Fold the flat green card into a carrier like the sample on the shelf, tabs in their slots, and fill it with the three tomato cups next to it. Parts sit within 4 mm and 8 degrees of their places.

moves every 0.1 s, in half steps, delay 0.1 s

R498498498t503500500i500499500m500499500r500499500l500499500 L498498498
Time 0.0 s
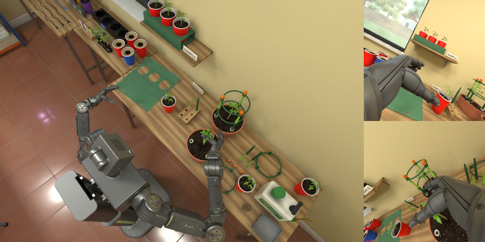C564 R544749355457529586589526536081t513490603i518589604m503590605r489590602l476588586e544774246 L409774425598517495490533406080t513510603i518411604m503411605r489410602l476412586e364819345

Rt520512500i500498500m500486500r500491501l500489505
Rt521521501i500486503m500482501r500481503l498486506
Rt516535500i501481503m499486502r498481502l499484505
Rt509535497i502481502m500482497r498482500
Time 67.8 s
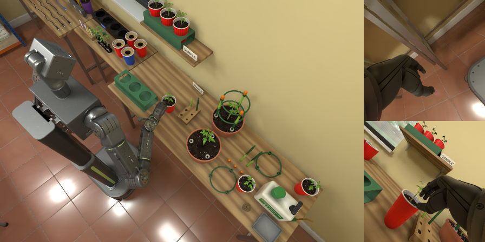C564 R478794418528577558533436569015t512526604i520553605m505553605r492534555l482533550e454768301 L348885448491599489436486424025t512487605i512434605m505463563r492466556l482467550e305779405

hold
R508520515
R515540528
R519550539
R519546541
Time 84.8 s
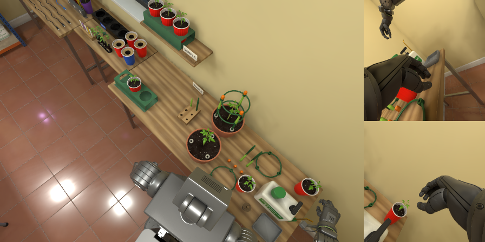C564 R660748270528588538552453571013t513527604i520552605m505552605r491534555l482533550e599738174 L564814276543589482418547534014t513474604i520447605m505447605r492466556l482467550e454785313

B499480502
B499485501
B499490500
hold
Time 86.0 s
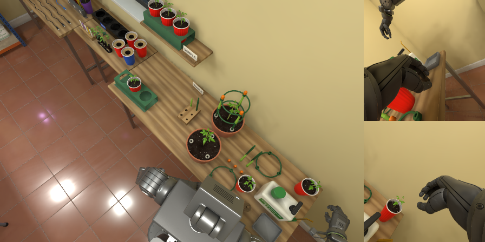C564 R667748265527588538552453571013t513527604i520552605m505552605r491534555l482533550e608738168 L571814271543588482418547534014t513474604i520447605m505447605r492466556l482467550e461785307

R525532525502478498500e524504519 L500506550499494494500
R543564527504466497500e527518527 L505490575499492492500
R556592521506458497500e530524534 L509466592497490492500
R563612512509456495500e531538544 L510442596497490492500
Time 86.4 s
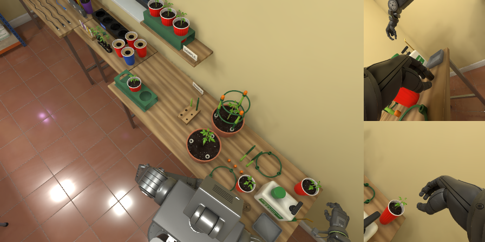C564 R671754268523588542543452577015t513525604i520553605m505553605r491534555l482533550e610739170 L571814279546587483418549531014t513474604i520447605m505447605r492466556l482467550e461784311

R566620508511454495500e533558562 L512426596497490492500
R563624510511454495500 L515416594497492492500
R558624517511454495500 L517414593497492492500
R551622530511454495500 L519420589499494494500
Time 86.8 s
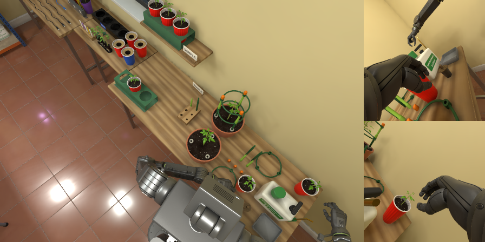C564 R681773270512586550523448582016t513525604i520553605m505553605r491534555l482533550e615747179 L574803294550585484419553526014t513474604i520447605m505447605r492466556l482467550e460780320

R543612544511456495500 L522432583499494494500
R530588550509462495500 L524460567
R518562551506472497500 L522488547499496496500
R507534537504482499500 L517502526
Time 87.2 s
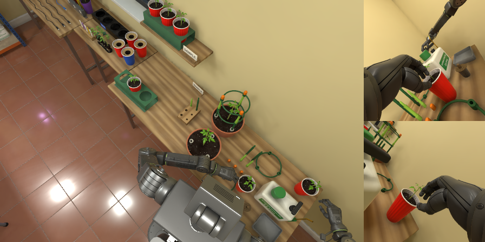C564 R687791276501582557503443582016t513525604i520553605m505553605r491534555l482533550e622757199 L577793307553583485420555523014t513474604i520447605m505447605r492466556l482467550e462775330

R500516520
hold
hold
R498498500
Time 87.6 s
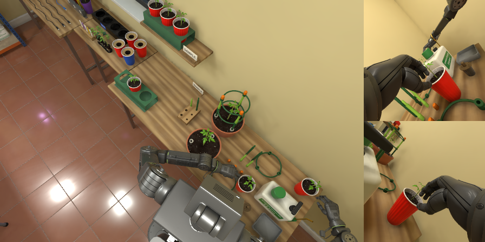C564 R688794280498581558498442581016t513525604i520553605m505553605r491534555l482533550e625759208 L579794309554583485420556522014t513474604i520447605m505447605r492466556l482467550e464774331

hold
R498502502 L500504500
R498520516 L513522496
R498538530 L527542491
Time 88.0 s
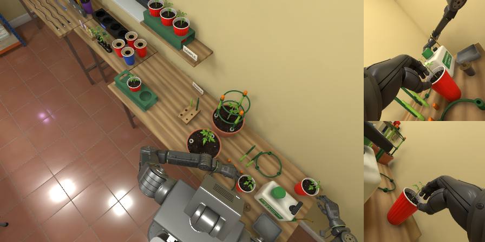C564 R688794280498582558498442582016t513525604i520553605m505553605r491534555l482533550e625759208 L580794309554583485420556522014t513474604i520447605m505447605r492466556l482467550e464774331

R497546542 L540548487
R498542546 L544544487
R496534536 L533536490
R495526524 L519528492
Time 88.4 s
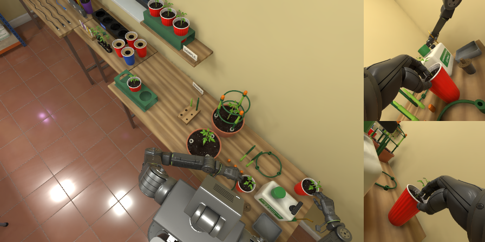C564 R688801287498581558498442581016t513525604i520553605m505553605r491534555l482533550e626760215 L586801307554583485420556522014t513474604i520447605m505447605r492466556l482467550e470776330

R495526509 L508526497
R496526503 L500526498
R496520501 L498520500
L498512500
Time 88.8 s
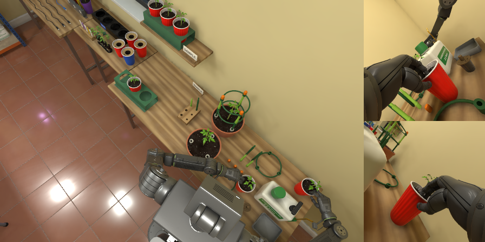C564 R688806289498581558498442581016t513525604i520553605m505553605r491534555l482533550e626761220 L588806307554583485420556522014t513474604i520447605m505447605r492466556l482467550e473777329

R498502500
hold
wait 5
R496496498
hold
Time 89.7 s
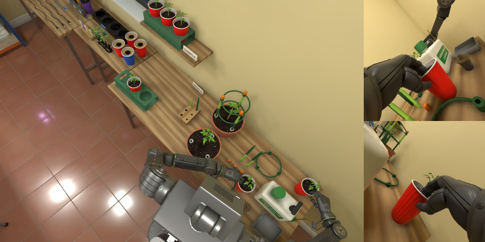C564 R688807289498582558498442582016t513525604i520553605m505553605r491534555l482533550e626761222 L588807307554583485420556522014t513474604i520447605m505447605r492466556l482467550e473777329

hold
hold
Rt500501500i500498500m500498500 Lt500497500i500502500m500503500
R496496501498500500500t500504500i500495500m500495500 Lt500495500i500504500m500505500
L500498498m500505500
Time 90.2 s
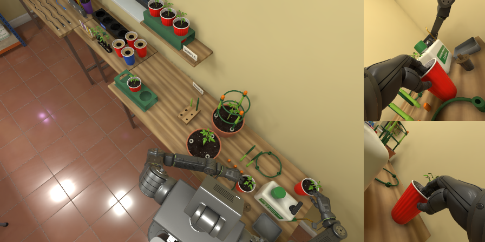C564 R688807288498582558498442582014t513526604i520552605m505552605r491534555l482533550e626761221 L588807307554583485420556522012t513473604i520448605m505448605r492466556l482467550e473777329

R496496503496500500500i500495500m500495500 L500498498502500502500t500496500i500504500m500505500
Rt500503500i500495500m500495500 L500496498t500496500i500504500m500505500
R498496502496500498500i500495500m500495500 L500496498t500496500i500504500m500505500
R498496502t500503501i500495500m500495500 Lt500496500i500505500m500500499
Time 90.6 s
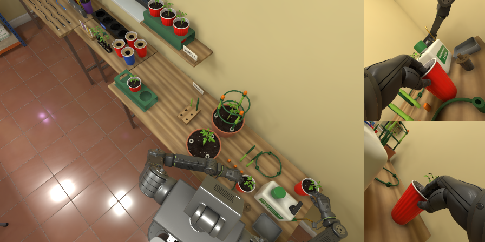C564 R688806289498583556498444583004t513530604i520546605m505546605r491534555l482533550e626761221 L588807307553583485420555522002t513468605i520453605m505453606r492466556l482467550e473777329

R498496502496500500500t500499500i499498500m500499500 L500498500t500501500i500505500
Rt501508497i498496498m500497498r500500499 Lt500495498i500502499m500505498
R498498502t502517493i497492496m500494495r500500497l501500498 L500498500t501486494i498506497m499509497r500500498l500500498
Rt502521490i498491495m499491494 Lt503477490i498508495m499512495l501500498
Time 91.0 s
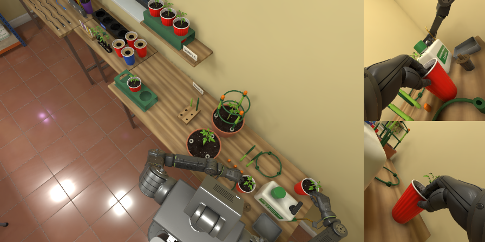C564 R688806289498584555498445584000t513531604i520544605m505544605r491534555l482533549e626761221 L588807307553584486419555523001t513468605i520455606m505455605r492466556l482467550e474777329

R496492501t502519492 L498494500500500500500t503477490i498509496m499511494r500500497
R496470501t502519492i498491496m499490495r500500498l501500498 L498474500m499512494l501500498
R496444501r500500498 L498450502t503479490r500500498
R494410501r500500498l500500498e506480450 L497418506500498500500r500500498l500500498
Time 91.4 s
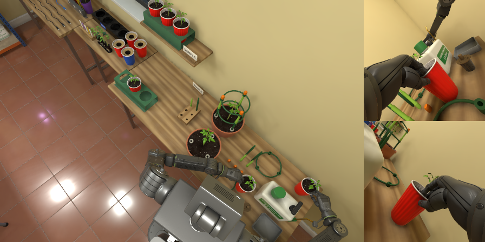C564 R688805290498584554498446584000t512532603i520543605m503543605r492534552l483533547e626761220 L589805307553584485419555522000t512466604i520455605m503455606r492466553l483467548e474777329

R492386503r500500498l500500498e511470443 L495392509i497510495r500500498l500500498
R489366507 L492376519500496500500
R486358512r500501498l500500498 L488370531m503510494r500500498l500500498
R482354516 L487370543500494498500
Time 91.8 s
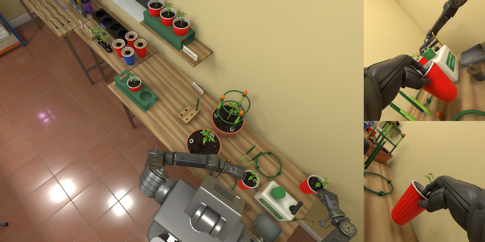C564 R688788290499584554498446584000t512532603i520543605m502543605r492534550l482533545e627757211 L588789309552584486419554522000t512466604i518454605m501457605r492466550l482467545e474777330

R479356520500498500500 L483372552500492498500t502480491r500500498l500499498
R477356525r500501498l500501499e525444477 L479376558500490498500
R474358529e526442485 L476380564500490500500
R472360535e527444495 L473384569500488498500t501480491r499499499l500499499
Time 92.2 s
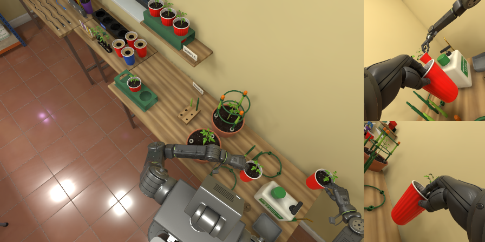C564 R685766294498584554497446584000t512532603i520543605m502543605r492535548l482534543e631749205 L586770317553584489418554518000t513466604i518454605m504456605r492466548l482466543e475772336

R467364540e526448505 L469386575500488498500
R462366546e525452513 L464390578500486498500
R455370553e525454523 L462392580500484498500
R448376558e524462533 L460394580500482500500r500499499l500499500
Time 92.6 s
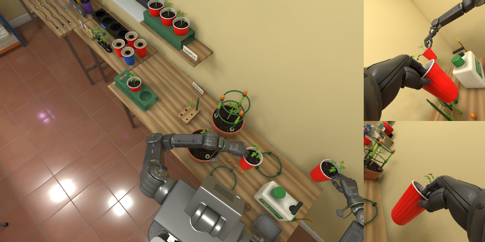C564 R681745300498584554497446584000t512532603i520543605m502543605r492535547l482534543e635740205 L582752329554584492417554512000t513466604i518454605m504456605r491465548l482465543e474764345

R444380562502498500500t501519492r500501500l500501500e523466543 L456396581500482500500
R437386567e522470551 L452396581500480500500
R431392568 L450398580500478498500
R423398565 L448402576500478498500
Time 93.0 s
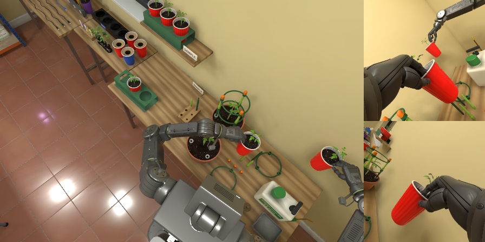C564 R672727310498584554497446584000t512532603i520543605m502543605r492536547l482535543e639734211 L576736342554584498416554504000t513466604i518454605m504456605r491465547l482465543e471754351

R420406557 L449408570500478498500
R429418540 L456422559500482498500
R441434523 L464438546500484500500t500480491i499510496m500511493r500499500
R461458509 L476460527
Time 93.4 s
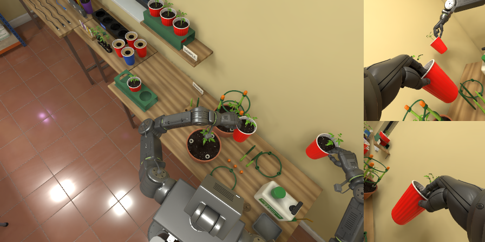C564 R661713319498584554496446584000t512532603i520543605m502543605r492536547l482535543e641730219 L569723353554584504416554495000t513466604i518454605m504456605r491465547l482465543e468746356

hold
R490490499
hold
L496498498500500498500
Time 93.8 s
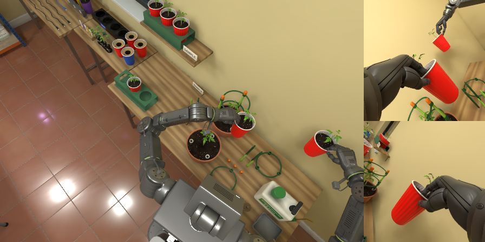C564 R658709320498584554497446584000t512532603i520543605m502543605r492536547l482535543e642729221 L567719356554584505416554492000t513466604i519455605m507456605r492464547l482465543e466743357

L496498498
hold
Rt500519492m502490494
hold
Li499508497
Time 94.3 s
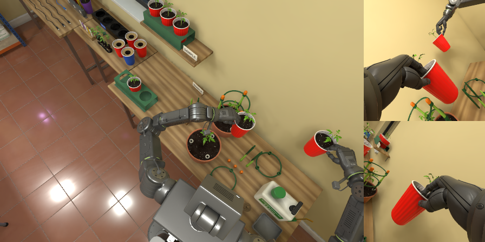C564 R658709320497584554497446584000t512532603i520543605m502543605r492536547l482535543e642729221 L567719356554584505416554492000t513466604i519455605m507456605r492464547l482465543e466743357

L496498498
hold
R496496498502500498500
hold
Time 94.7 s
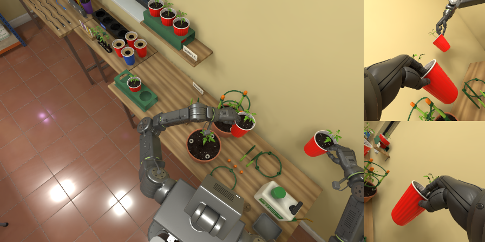C564 R658709320497584554497446584000t511532604i519543605m502543605r492536547l482535543e642729221 L567719356554584505416554492000t513466604i519455605m507456605r492464547l482465543e466743357

hold
Lt501480491m497512492
R498498498i498490496m502489493
B500502501
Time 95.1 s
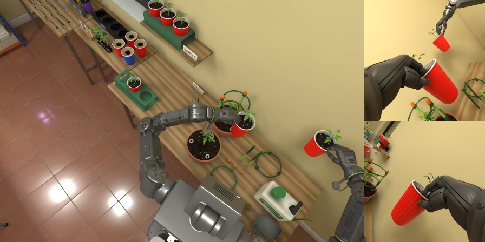C564 R658709320498584555496445584000t511532604i519543605m502543605r492536547l482535543e642729220 L567719356554584505416554492000t513466604i519455605m506456605r492464547l482465543e466743357

B501507504
Rt501520491i497492496m499491495 B502516507
R492496503500500500500 B502525511
B502533515
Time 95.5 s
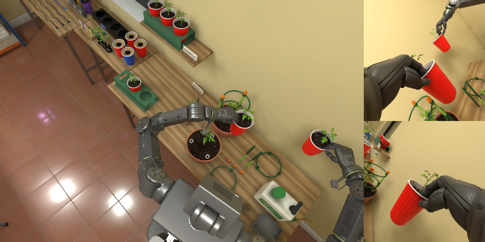C564 R656709323497584555495445583000t511532604i520541604m505544605r492536547l482535543e640729224 L564719358554584506416554491000t512466604i519454605m504457605r492464547l482465543e463743358

Rm501488493 B503540520
B504547523
R496496498 B504553525
Rt503519492m498491495 B504558527
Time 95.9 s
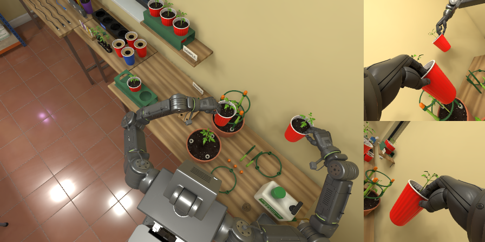C564 R637709341494584554491445583000t510533603i520541604m507544605r492536547l482535543e627729241 L543719371554584509417554486000t512466604i519454605m504457605r492464547l482465543e443743365

B505562530
B505566532
Rt504519492i498493497m497490494 B505570534
B505572534
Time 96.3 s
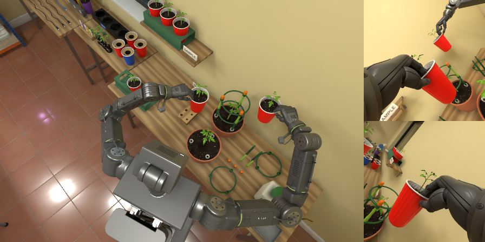C564 R607709368489584554484445582000t510533603i520541604m507545606r492536547l482535543e606729267 L512719389553584513419554479000t512466604i519454605m504457605r492464547l482465543e412743375

Rt505519492m499488493 Lt500480491i499509496 B505572534
Rm501487492 B504571534
B504570534
B505567533
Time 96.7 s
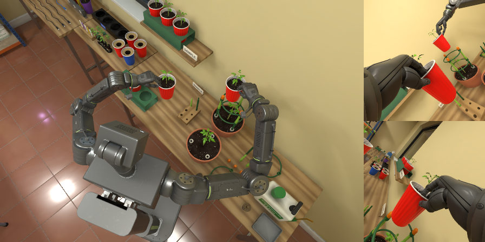C564 R569709395484584552475446580000t510532603i520542605m502543605r492536547l482535543e579729294 L472719407551584519421554471000t512466604i519454605m504457605r492464547l482465543e374743382

Ri497491496m499490494 B505564531
B504560528
B504555526
B504549523
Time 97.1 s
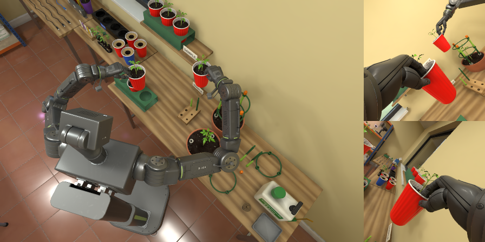C564 R532709417479584550468446578000t511533603i519542605m507543605r492536547l482535543e551729317 L434719419549584523424554464000t512466604i519454605m504457605r492464547l482465543e340743386

Rt506519491i498492496 B504542520
B503535517
B502527513
B501519509
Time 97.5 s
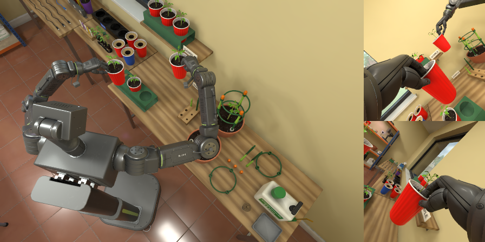C564 R506709429477584549463446575000t511533603i519542605m507543605r492536547l482535543e532729331 L408719425548584526427555459000t512466604i519454605m504457605r492464547l482465543e317743386

B501510505
hold
hold
Rt506518492m497489493 L504498497
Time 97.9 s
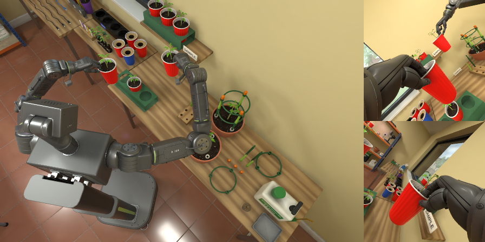C564 R499709432476584549462446575000t512533603i518543605m507544605r492536547l482535543e526729335 L401719427547584527428555458000t512466604i519454605m504457605r492464547l482465543e310743386

hold
hold
hold
hold
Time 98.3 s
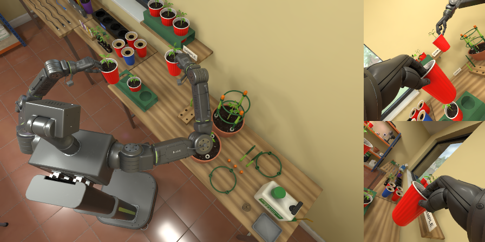C564 R500709432475584549462445575000t512533603i518544605m503543604r492536547l482535543e527729335 L402719427547584527427554458000t512466604i519454605m504457605r492464547l482465543e310743386

hold
Lt499481492
hold
hold
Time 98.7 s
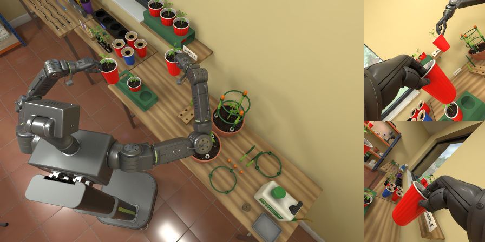C564 R500709432475584549462445575000t512533603i518544605m503542604r492536547l482535543e527729335 L402719427547584527427554458000t512466604i519455605m504457605r492464547l482465543e310743386

R482520512 L495498526500492498500
R468546528 L495502558502484498500
R450578542502500500500t504519492m502491495 L497518590502474498500
R438598549 L499540607502468498500
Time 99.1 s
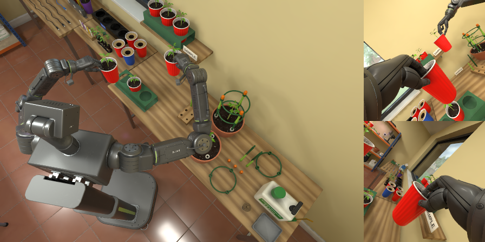C564 R498712433475584549462445575000t512533603i518544605m503542604r492536547l482535543e526730335 L402719430547584529429555456000t512466604i519455605m504456605r492464547l482465543e311743386

R426610545 L498564611502464498500
R421614537 L499582607502462500500
R414616526502500500500 L498596597502464500500
R413616517 L499604589504466500500
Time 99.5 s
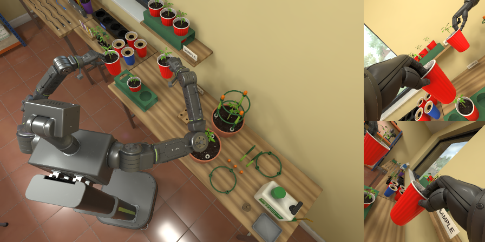C564 R488728441475584549462445575000t513533603i519544605m507543605r492536547l482535543e522738338 L402728447541583536438555444000t512466604i519455605m504456605r492464547l482465543e316747388

R410616509 L500612583504466500500
R411618505 L500618579504468500500
R409618499504498502500m497490493 L501622573502470500500
R410616495 L502626567502472500500
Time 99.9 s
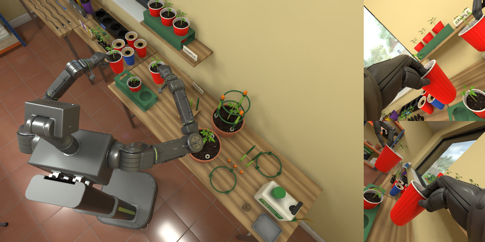C564 R475747444476583549462445574000t513533603i518544605m507543605r492536547l482535543e517748339 L402744462534583544449555434000t512466604i519455605m504456605r492464547l482465543e322755386

R411616489 L503628559502472500500
R411616487 L502632553504474500500
R415616484502500500500 L503630543504476500500
R422612482 L502626534504480500500
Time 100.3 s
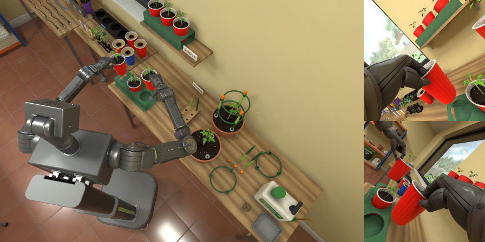C564 R461766444474583550462444573000t512533603i518544605m505543604r492536547l482535543e510759338 L402764473527583549459556428000t512466604i519455605m504456605r492464547l482465543e331763383

R438598482502500500500 L501608522502482500500
R456578484 L501586512502486500500
R475550489 L501556504
L500528500
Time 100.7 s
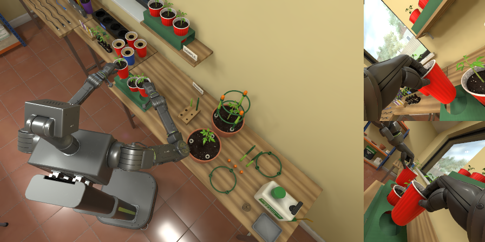C564 R450782442474582551462443573000t512533603i518544605m505543604r492536547l482535543e502768336 L402782478522583552466556425000t512466604i519455605m504456605r492464547l482465543e339770378

R495508495
hold
Lt501480491
hold
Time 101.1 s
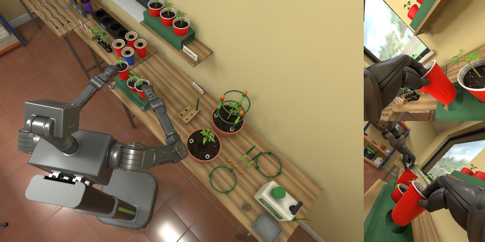C564 R449786441474582551462443573000t512533603i518544605m505543604r492536547l482535543e501770335 L402786478521582553467557424000t512466604i519455605m504456605r492464547l482465543e341771377

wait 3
L500496498
R500498498502500500500
hold
L498496498
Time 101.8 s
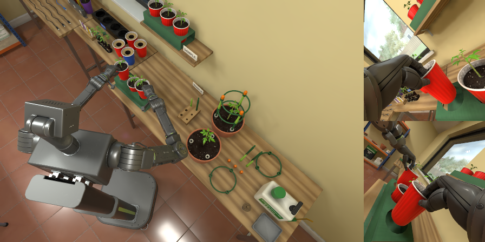C564 R449786441474582551462443573000t512533603i518544605m505543604r492536547l482535543e501770335 L403786478521582553468557424000t512466604i519455605m504456605r492464547l482465543e341771377

hold
hold
R502520498 L498522498
R506546499502500502500 L498546498500500498500
R506570499 L498572498
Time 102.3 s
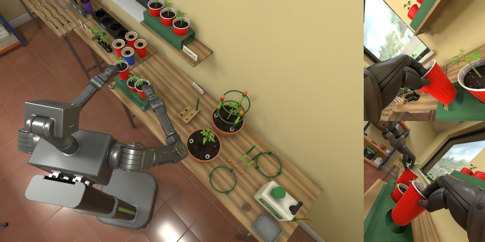C564 R449786441474582551462443573000t512533603i518544605m505543604r492536547l482535543e501770335 L402787478521582553468557424000t512466604i519455605m504456605r492464547l482465543e341771377

R504580499t503518492i499491496m499490495 L498580498
R500576498 L499576496
R500564498 L499564496
R499548496m503493496 L499548496
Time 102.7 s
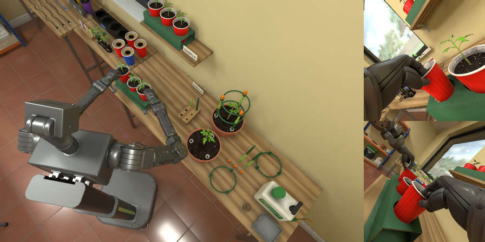C564 R450798442473581552463442572000t511533603i519544605m502543605r492536547l482535543e500770334 L402798478522583552468556424000t512466604i519455605m504456605r492464547l482465543e344773375

R500534496500500500500 L499534496
R499520496i499492497m502492495 L499520496
Rm499489493
R498502498
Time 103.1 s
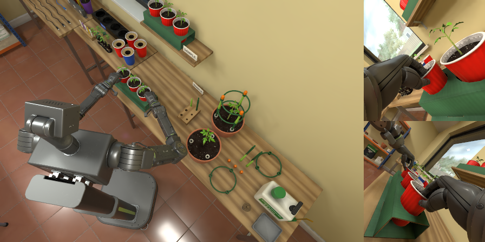C564 R450805442473581552463442572000t512533603i519544605m506544605r492536547l482535543e500770335 L402805478522582552468557424000t512466604i519455605m504456605r492464547l482465543e346775374

hold
hold
R498498498
Rt503514495i498494498m499492496 L500498498500500500500t500485494i499507497m500510494
Rt501505498i499498499m500497498 Lt500495498i500502499m500504498
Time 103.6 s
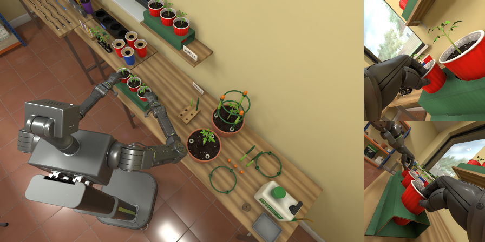C564 R450806442473582551463442573000t512533603i520543605m505543605r492536547l482535543e500770335 L402806478522582552468557424000t512466604i519455605m504456605r492464547l482465543e347775374

Rt500499500i500501500m500501500 Lt500501500i500499500m500499500
Rt500499500 Lt500501500i500499500
Rt500498500i500502500m500502500 Lt500501500i500498500m501498500
Rt500498500i500502500m500502500 Lt500502500i500498500m500498500
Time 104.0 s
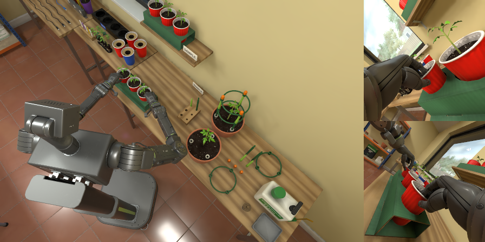C564 R450806442473581551463442572002t512531604i520545605m505545605r492536547l482535543e500770335 L402806478521583552468556424001t512468604i519453605m503455605r492464547l482465543e347775374

Rt500496500i500506500m500506500r500499501l500500501 Lt500505500i500495500m500494500r500501501l500501501
Rt501495500i500506500m500506500r500499504 Lt501506500i500495500m501495500r500500503l500500502
Rt501497501r500499503l501498504 Lt501504500i500497500m502496500r500501503l500501503
Rt501500501r500499505l501497504 Lt501501500r500503504l501502505
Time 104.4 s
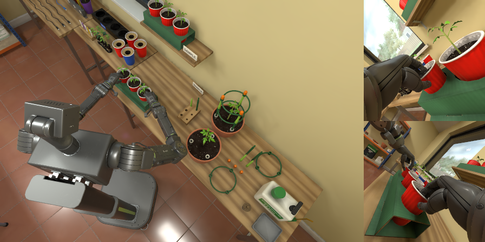C564 R450806442473581551463442572012t512526604i520551605m505551605r492535550l481535544e500770335 L402806478521582552468557424012t512473604i519448605m504449605r492464549l481465544e347775374

Rt500501501r500499504l500498504 L498498498m501499500r500501505
R501492494504500502500r500499504l500500503 L497492496504500499500r500501504l500500502
R501488492508500503500 L495488491509500495500l500500501
R501484490513500506500 L495484491515500494500r500500502l500500501
